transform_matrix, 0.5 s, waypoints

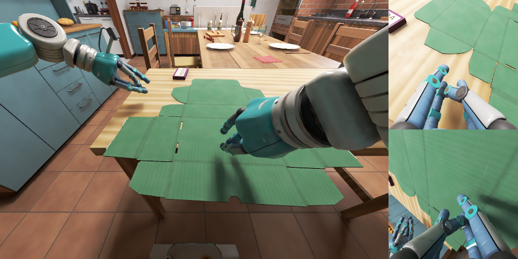R 341 -79 824, 58 22 -79, -70 62 -35, 0, tips 0 19 113, 18 0 131, 0 25 131, -18 0 131. L 558 164 835, 25 -78 -58, -39 -63 67, 0, tips 0 -18 112, 18 0 130, 0 -23 131, -18 0 130. Base. Head 0 43. Camera 160 0 1011, 73 0 -68, 0 -100 0
right matrix: -0.412 -0.703 0.580 0.341 -0.755 0.619 0.215 -0.079 -0.510 -0.349 -0.786 0.824; gripper: 0.000; thumb: 0.000 0.019 0.113; index: 0.018 0.000 0.131; middle: 0.000 0.025 0.131; ring: -0.018 0.000 0.131
left matrix: 0.887 -0.390 0.246 0.558 -0.062 -0.629 -0.775 0.164 0.457 0.673 -0.582 0.835; gripper: 0.000; thumb: 0.000 -0.018 0.112; index: 0.018 0.000 0.130; middle: 0.000 -0.023 0.131; ring: -0.018 0.000 0.130
base: 0.000 0.000 0.000
head: 0.001 0.750

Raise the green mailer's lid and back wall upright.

right matrix: -0.173 -0.817 0.551 0.311 -0.850 0.406 0.335 -0.060 -0.497 -0.410 -0.765 0.808; thumb: 0.000 0.022 0.111; middle: 0.000 0.021 0.131
left matrix: 0.929 -0.191 0.318 0.584 0.206 -0.450 -0.869 0.148 0.309 0.872 -0.379 0.844; thumb: 0.000 -0.020 0.110; middle: 0.000 -0.018 0.130
base: 0.000 0.000 -0.001
head: 0.000 0.749
